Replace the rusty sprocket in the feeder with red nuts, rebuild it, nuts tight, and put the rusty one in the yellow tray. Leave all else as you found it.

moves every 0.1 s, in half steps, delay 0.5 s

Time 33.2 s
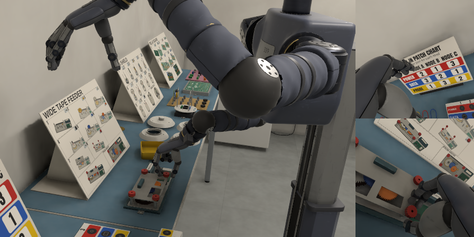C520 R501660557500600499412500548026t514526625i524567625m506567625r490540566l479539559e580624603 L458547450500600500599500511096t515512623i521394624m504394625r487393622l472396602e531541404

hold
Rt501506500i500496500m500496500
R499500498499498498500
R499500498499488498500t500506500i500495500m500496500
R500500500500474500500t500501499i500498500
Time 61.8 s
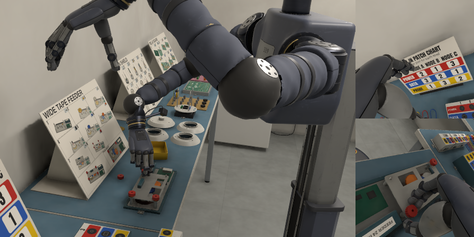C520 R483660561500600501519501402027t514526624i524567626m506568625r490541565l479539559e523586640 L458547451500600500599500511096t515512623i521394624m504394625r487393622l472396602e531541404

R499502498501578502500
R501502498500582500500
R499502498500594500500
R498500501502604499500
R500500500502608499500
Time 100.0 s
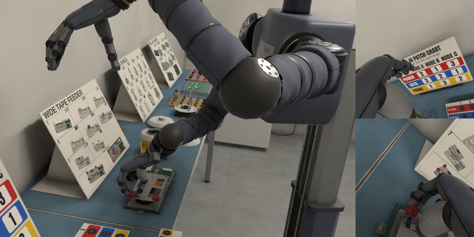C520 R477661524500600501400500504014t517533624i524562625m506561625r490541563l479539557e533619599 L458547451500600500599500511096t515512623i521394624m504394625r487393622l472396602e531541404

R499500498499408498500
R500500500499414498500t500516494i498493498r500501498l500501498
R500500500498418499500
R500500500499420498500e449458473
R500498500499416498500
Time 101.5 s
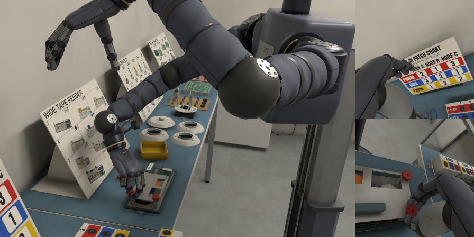C520 R476661524500600500586500449013t516533624i524562625m506561625r490543556l478542551e496588591 L457547451500600500599500511096t515512623i521394624m504394625r487393622l472396602e531541404

R502500499500406500500
R502498499500442500500
R500498500501480502500
hold
R501500502500500500500
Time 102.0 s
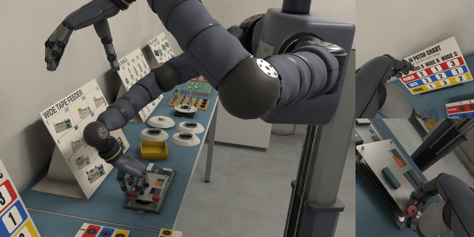C520 R476661523500600500592500540013t516533624i524562625m506561625r489543556l478542551e494583568 L457547450500600500599500511096t515512623i521394624m504394625r487393622l472396602e531541404

hold
hold
R502498499500502500500t499514496i499495499m499493497
R502498499500508500500t500505499i500498500m500497499
R501500502500522500500t500499500i500501500m500501500
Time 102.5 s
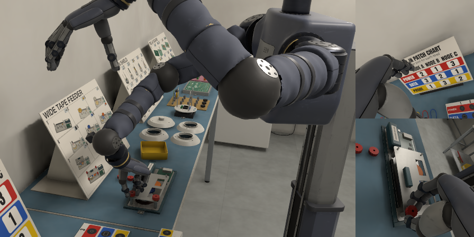C520 R476661523500600500572500570013t516533624i524562625m506561625r489543556l478542551e494582566 L457547451500600500599500511096t515512623i521394624m504394625r487393622l472396602e531541404

R500500500500540500500t500498500i500502500m501502500
R500500500500564500500t500497500i500504500m500503500
R501500502498584501500m500503500e496512551
R499500502498596501500m500502500
R499500502500602500500t500498500m500503500r500498502l500499502
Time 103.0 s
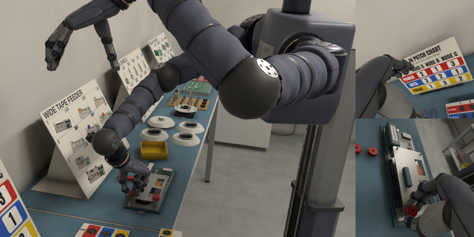C520 R476660523500600500575500566015t516532624i524562625m506561625r489543556l478542551e494582566 L457547451500600500599500511096t515512623i521394624m504394625r487393622l472396602e531541404

R501500504500606500500t500498500r500499504l500499503
R502500501498606501500t500498500i500501500r501497505l501497504e520520609
R502500501498606501500r501497504l501498505
R501498502500606500500r500499505l501499504
R502500501500602500500l501500503
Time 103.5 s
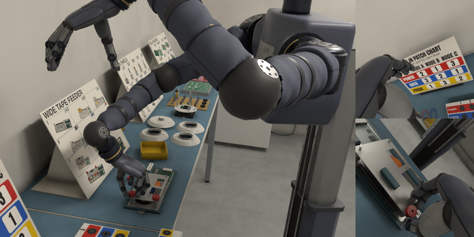C520 R476661523500600500600500500022t515529624i524566625m506565626r489543556l478542551e494587581 L457547450500600500599500511096t515512623i521394624m504394625r487393622l472396602e531541404

R502500499498598501500r500501503
R502500499499590502500r500500502l500500502
R504500499499582502500r500500502
R504500499498580501500l500500501
R504500499500580500500e549540517
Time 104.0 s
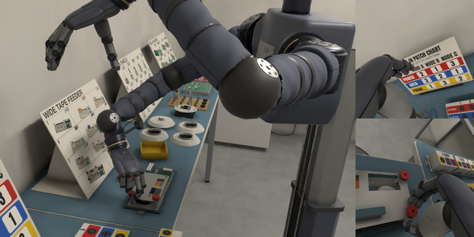C520 R476660524500600501553501415025t515527624i524567625m506567625r490540563l478539557e502592608 L458547451500600500599500511096t515512623i521394624m504394625r487393622l472396602e531541404

R501500498500582500500
R501500498500588500500
R500500500500598500500
R499500498501606502500
R499500498502608501500
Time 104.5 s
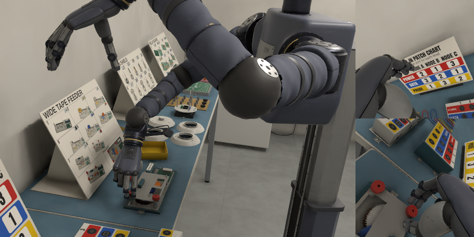C520 R476661524500600500474500403025t515527624i524567625m506567625r490540566l478539559e513597619 L458547450500600500599500511096t515512623i521394624m504394625r487393622l472396602e531541404

R499500498502608499500e547556401
R502502499502608499500
R502502499502606499500
R501502498502606499500e518514379
R503502497504584499500
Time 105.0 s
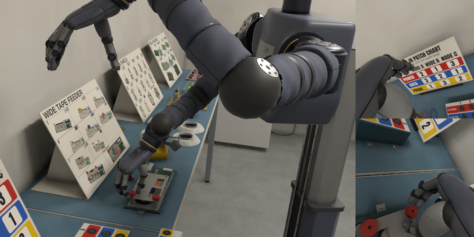C520 R477660524500600499408500460025t515527624i524567625m506567625r490540566l479539559e531616607 L458547451500600500599500511096t515512623i521394624m504394625r487393622l472396602e531541404

R503500497504540499500
hold
hold
R502500501
Rt500504500i500496500m500495500
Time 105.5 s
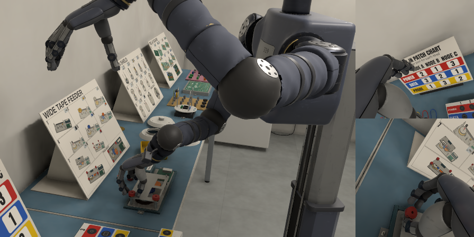C520 R476660523499600499420500559025t515527624i524567625m506567625r490540566l479539559e538623578 L458547450500600500599500511096t515512623i521394624m504394625r487393622l472396602e531541404

hold
R500500500499494498500t500504500m500494500
R500500500499482498500t500504500i500496500
R501500502500462500500t500503499i499499500m500497499
R501500502500438500500t500509497i499497499m500495497r500500497l500500498
